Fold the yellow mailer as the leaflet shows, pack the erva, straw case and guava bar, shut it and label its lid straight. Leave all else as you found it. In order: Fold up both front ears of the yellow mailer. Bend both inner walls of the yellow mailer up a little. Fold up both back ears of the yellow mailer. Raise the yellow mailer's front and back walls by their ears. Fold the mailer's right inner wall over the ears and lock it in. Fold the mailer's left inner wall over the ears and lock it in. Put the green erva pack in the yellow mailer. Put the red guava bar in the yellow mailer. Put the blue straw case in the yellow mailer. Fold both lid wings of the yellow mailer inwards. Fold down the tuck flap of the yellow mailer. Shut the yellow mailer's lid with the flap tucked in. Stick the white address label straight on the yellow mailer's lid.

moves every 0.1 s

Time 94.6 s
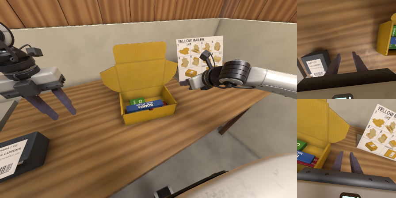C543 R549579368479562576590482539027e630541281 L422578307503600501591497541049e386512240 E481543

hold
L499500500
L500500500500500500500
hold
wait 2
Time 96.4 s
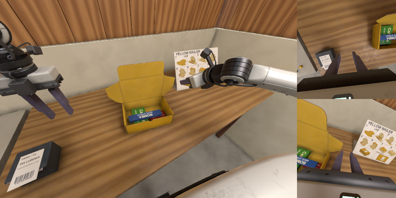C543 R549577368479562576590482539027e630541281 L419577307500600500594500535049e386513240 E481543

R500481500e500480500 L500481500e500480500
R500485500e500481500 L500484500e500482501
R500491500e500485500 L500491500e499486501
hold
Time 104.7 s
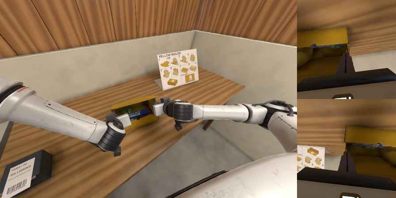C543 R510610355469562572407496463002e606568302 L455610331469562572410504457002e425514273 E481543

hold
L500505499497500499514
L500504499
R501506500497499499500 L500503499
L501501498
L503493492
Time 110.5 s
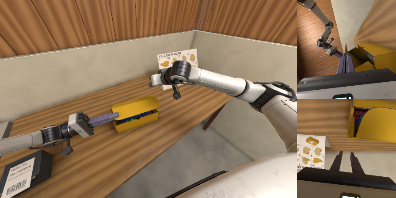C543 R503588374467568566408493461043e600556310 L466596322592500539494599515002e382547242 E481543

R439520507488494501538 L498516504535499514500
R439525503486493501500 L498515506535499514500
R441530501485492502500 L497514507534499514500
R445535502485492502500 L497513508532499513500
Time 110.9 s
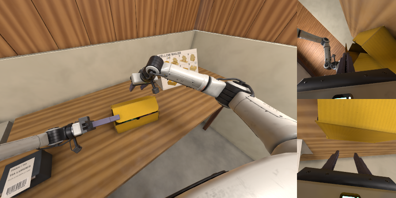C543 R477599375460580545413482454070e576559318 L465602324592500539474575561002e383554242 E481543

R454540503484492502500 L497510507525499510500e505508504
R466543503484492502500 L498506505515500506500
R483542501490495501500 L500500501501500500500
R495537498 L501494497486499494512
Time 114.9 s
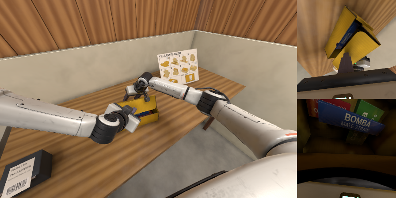C543 R466624378454582533417474450070e561568317 L482603337512560579415465539000e414518269 E481543

R499499501510500504500 L498517506508494503500
R499499501512500504500 L500515502508494503500
R499499501512500505500 L500514501507495503500
R499500501512500505500 L500512501506496502500e514516508
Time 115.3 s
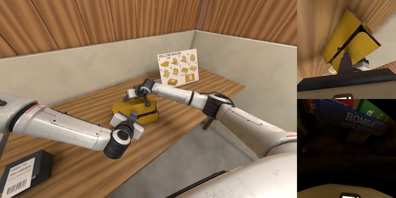C543 R465623379449574545419476447070e567572315 L482609337504552585414458530000e420528274 E481543

R500500501513500505500 L501510499505496501500e521506508
R500500501512500505500 L502508498504497501500e524497507
R500502500508500504500 L501503500e517495504
L500499502
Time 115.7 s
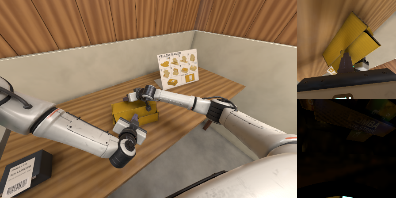C543 R465621379445564554420480443070e571576313 L483614335500548588414456524000e428530277 E481543

hold
hold
hold
L497488499499502500500
L495478495497505499500
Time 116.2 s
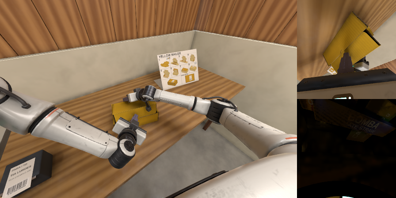C543 R465622379445564554420480443070e571576313 L483612334501549587414456526000e427528276 E481543

L489475494495505498500
L484477494494505498500
L482478496494504498500
L481480498494504498500e464482474
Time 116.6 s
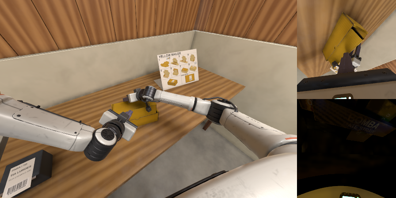C543 R465622379445563555420480443070e571576312 L476601332509556583415461536000e414515268 E481543

L479484504493505497500e457493470
L478490510492506497500e459501471
L480499515491507497500e469506477
L484508515491507497500e479509485
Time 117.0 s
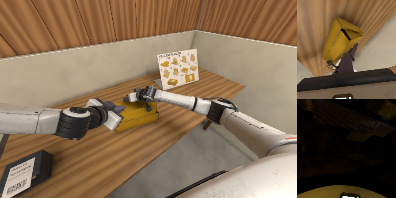C543 R465621379445563555420480443070e571576313 L467597335519565574417470547000e398514256 E481543

L491515508493505497500e487515494
L498521500495504498500e490520499
L502525494494504498500e493520501
L502526493493505498500e494516500
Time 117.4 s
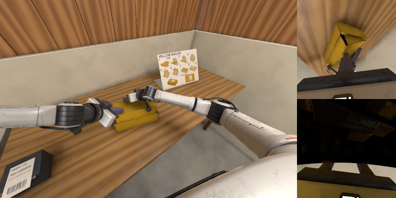C543 R465621379444562555420479443070e571576312 L465605336527570566420479556000e393521254 E481543

L502526493492505498500e500509503
L501523494493505498500e503505504
L501518496494504499500e503505504
L501514498496502499500e501506503
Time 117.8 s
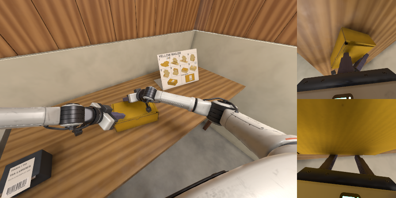C543 R465621379444562555421479443070e571577312 L466614334534575556424487563000e393524255 E481543

L500512499497502499500e502504503
L500510499e504502504
L500506499e502500502
Le502501502
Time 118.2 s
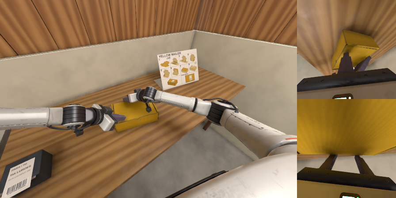C543 R465621379444562555421479443070e571577312 L466617334536576554425489565000e393526256 E481543

hold
L500504499498500500500
hold
hold
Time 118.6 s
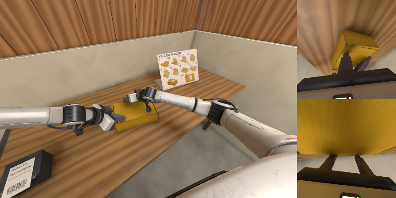C543 R465621379444562555421479443070e571577312 L466617334536576554425490565000e394525257 E481543

R501494501 L500492499e497501497
R502482502 L497480498e493493491
R509470503 L479474494e483489478
R520468503 L461480487e472494464
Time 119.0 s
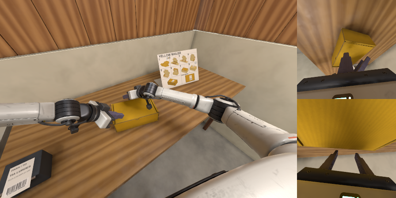C543 R467614380444562555420479443070e573573313 L462610332536577553425490565000e390523251 E481543

R536478508 L450488483e467504455
R549490514 L447494482e471508455
R555497518 L447499484e473515453
R555501518 L446502485e478520455
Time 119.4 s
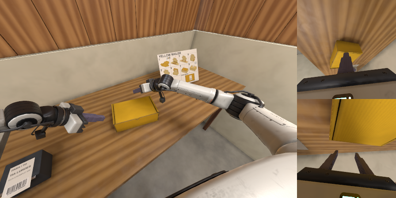C543 R486608386445562555420480443070e589567311 L440607324536577553424490565000e377526231 E481543

R554502515 L446505484
R552502512 L449505484
R543502508 L460504487
R531502505 L472503490
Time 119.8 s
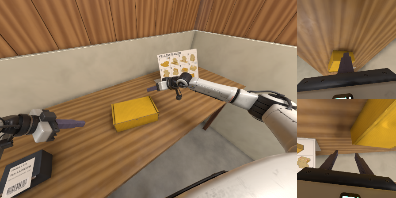C543 R508609391444562555420480443070e603563306 L418609317536577553424490565000e371533214 E481543

R516502503 L485502495
L495501499
hold
hold
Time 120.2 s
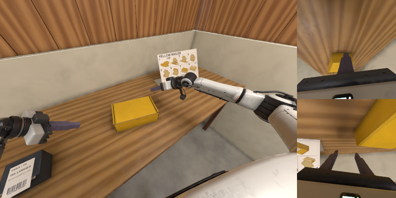C543 R512609392444562555420480443070e605562304 L414609316536577553425490565000e371534211 E481543

hold
hold
B500500504
B500500515
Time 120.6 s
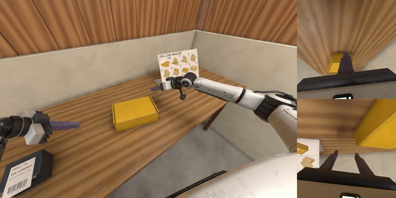C543 R512609392445562555420480443070e605562304 L414609316536577553425490565000e371534212 E481543

B500500531
R498499499 L499500499 B500500546
B500500558
R499500500 L499500499 B500500565
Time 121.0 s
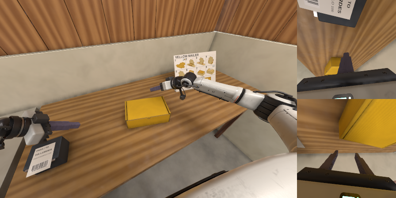C543 R512609392444562555420480443070e607562302 L414609315536577553425490565000e371534214 E481543

R499500501 B500500568
B500500567
B500500562
B500500552
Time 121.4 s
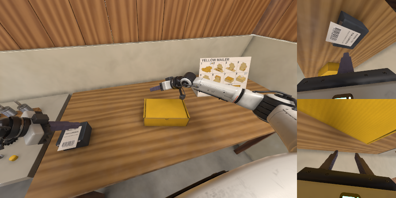C543 R511609392445562555420480443070e607562303 L414609315536577553425490565000e371534213 E481543

R501500499 B500500540
B500500525
R502500500 L501500501
R503500501
